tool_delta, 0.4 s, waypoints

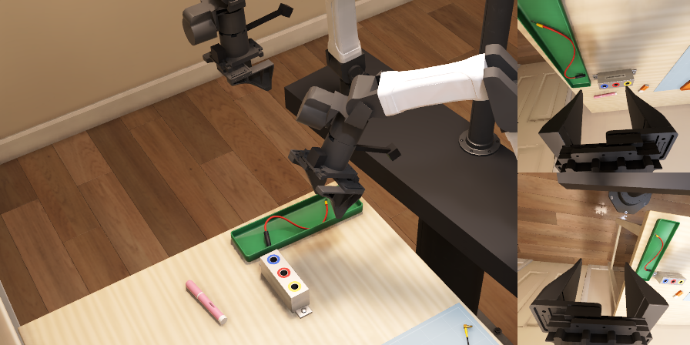R -78 1124 1464, 4 100 -3, 52 -5 -85, 75. L 54 1201 1162, -42 87 -24, 47 -2 -88, 75. Camera 1346, -5 69 72, 100 7 0

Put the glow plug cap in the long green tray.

L504502499501502500500
